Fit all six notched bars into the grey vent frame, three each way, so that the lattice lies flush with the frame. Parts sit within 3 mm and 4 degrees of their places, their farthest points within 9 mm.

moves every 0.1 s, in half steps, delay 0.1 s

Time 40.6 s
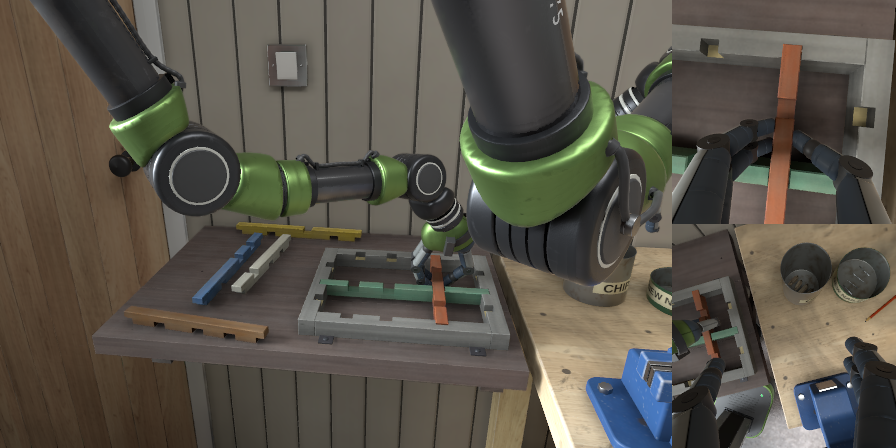C522 R592563418509595531595501470126t500425646i512574647m488574647e542533340 L546610454498594533599507488013t500515643i512484645m488484645e455540397

L498508500498500502500
L500510500498500504500
hold
hold
hold
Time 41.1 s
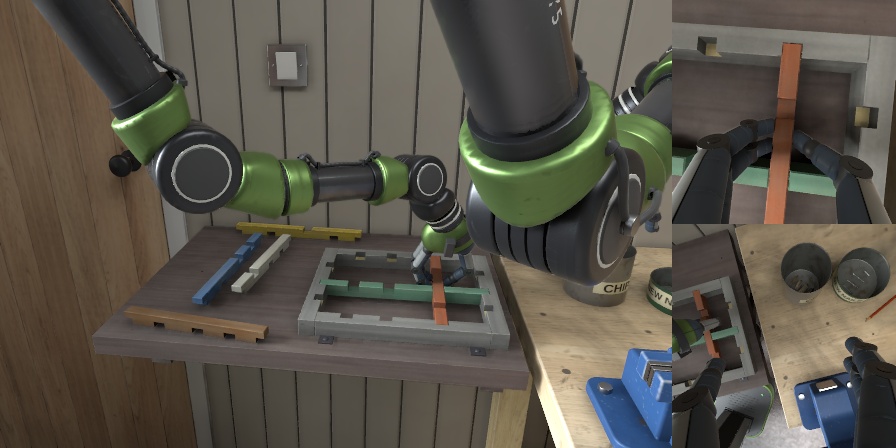C522 R592563418509595531595501470126t500425646i512574647m488574647e542533340 L546611454496594533599508488013t500515643i512484645m488484645e456540398

hold
L498504500t500486495i500512496m500514495
L498502500t500495499i500504499m500505499
Lt500501500i500499500m500499500
L498498500
L498488500t500502500i500499500m500499500
L496472500t500500499i500501500m500501500
L494450500500500498500t500505500i500496500m500496500
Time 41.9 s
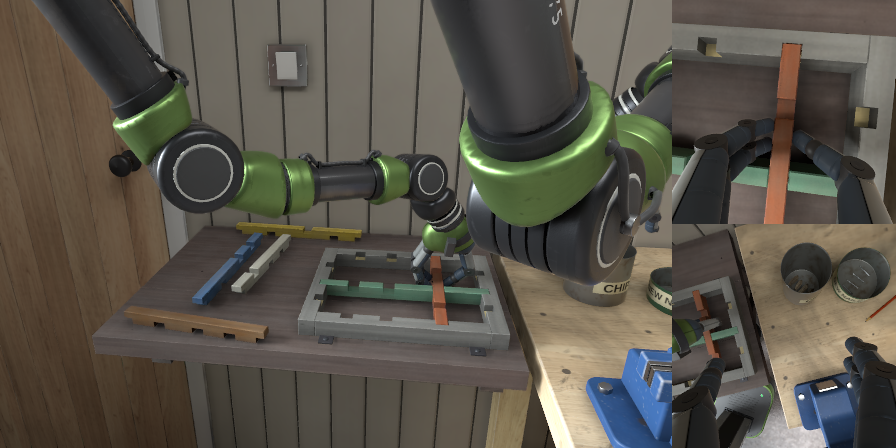C522 R592564419509595531595501470126t500425646i512574647m488574647e542533340 L546610454496595532599508488018t500517644i512482645m488482646e456540397

L484434500502500496500t500508501i500494500m500494500
L456434503508500490500t500508502i500494501m500494501
L422442509514502486500
L390454514520502482500m500498501
L368466520522502480500
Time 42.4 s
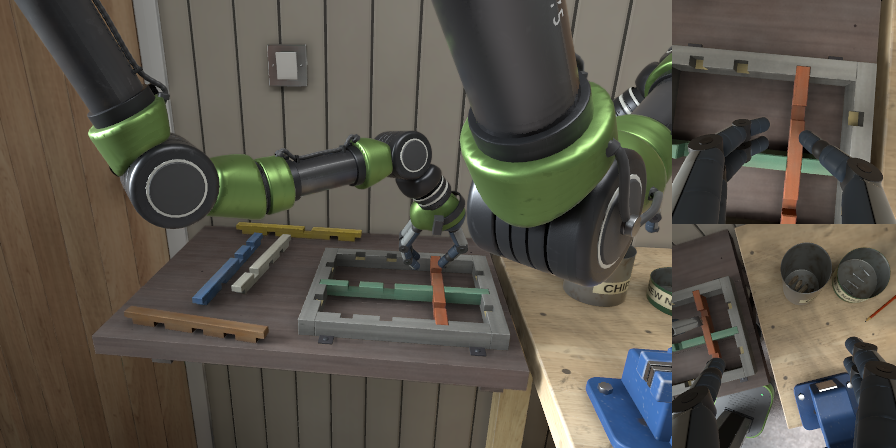C522 R592564418509595531595501470126t500425646i512574647m488574647e542533340 L538598456502593538599503488032t500525645i512476646m488476646e444545392

L356476520524502482500m500499500
L352482522524502484500i500499500
L352486522524502488500
L352488522522502492500
L352490522520502496500
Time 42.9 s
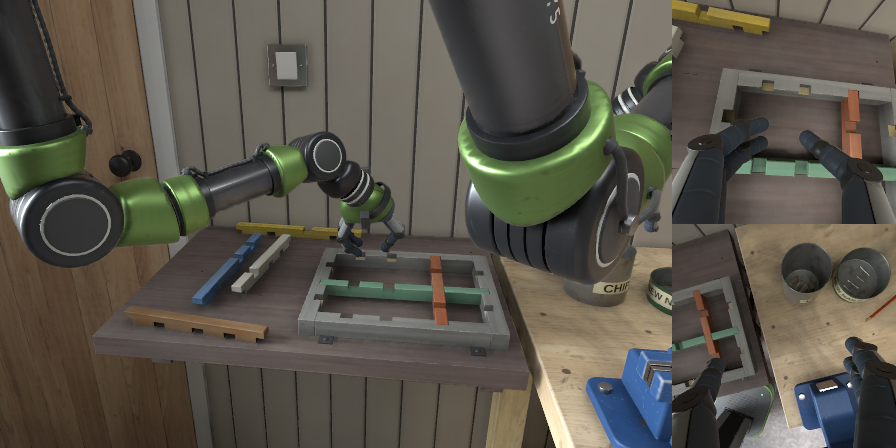C522 R592563419509595531595501470126t500425646i512574647m488574647e542532340 L510595461512585551599494486033t500526645i512475646m488475647e420550378

L352490522518502498500
L352492522514502500500
L354492522512500504500
L354492524508500506500
L354494524506502508500
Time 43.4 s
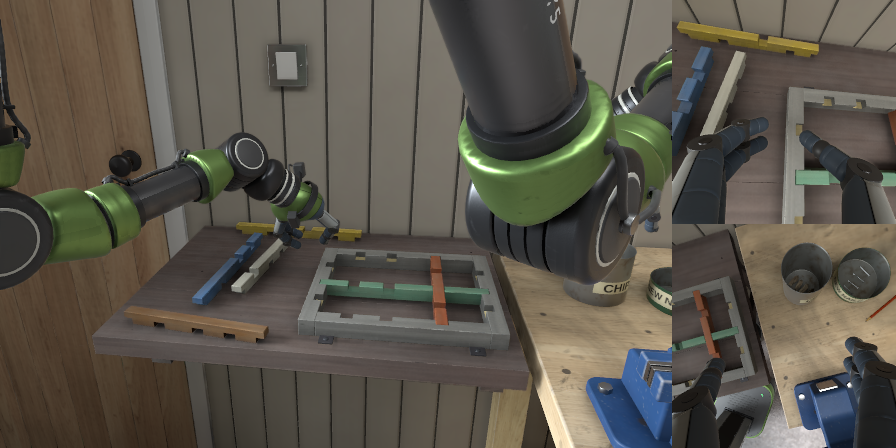C522 R592563419509595531595501470126t500425646i512574647m488574647e542532340 L482593465513580558599496484033t500526645i512475646m488475647e410548363

L354496524500502510500
L356500524498502510500
L366506522494502510500
L378512520492502508500
L402520517490502508500
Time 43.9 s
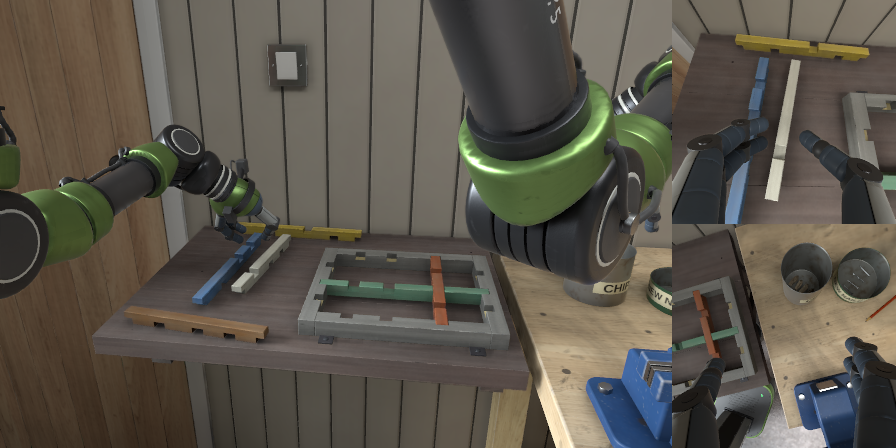C522 R592563419509595531595501470126t500425646i512574647m488574647e542532340 L455593470510582557598501482033t500526645i512475646m488475647e415547357

L426526511490502506500
L454524507492500504500
L474518502
L488510500
hold
